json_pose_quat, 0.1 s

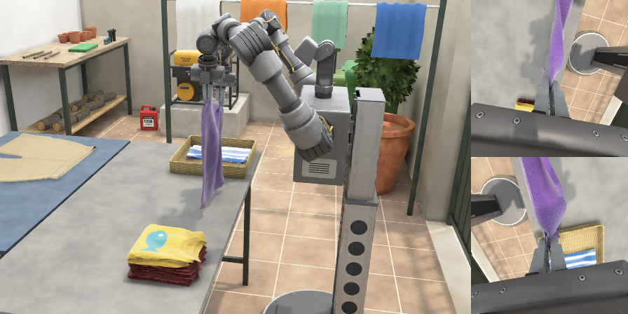R 451 -106 381, 3 4 -100, 100 0 3, 6. L 452 103 452, 3 -14 -99, -100 -1 -3, 4. Base. Camera 62 1799 923, 16 -92 -37, -98 -17 1
{"right": {"position": [0.451, -0.106, 0.381], "rotation": [0.003, -0.707, -0.707, -0.026], "gripper": 0.006}, "left": {"position": [0.452, 0.103, 0.452], "rotation": [0.036, 0.707, -0.704, 0.060], "gripper": 0.004}, "base": [0.000, 0.000, 0.000]}

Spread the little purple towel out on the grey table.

{"right": {"position": [0.448, -0.107, 0.380], "rotation": [0.009, -0.707, -0.707, -0.020], "gripper": 0.005}, "left": {"position": [0.448, 0.102, 0.451], "rotation": [0.043, 0.704, -0.707, 0.054], "gripper": 0.000}, "base": [0.000, 0.000, 0.001]}
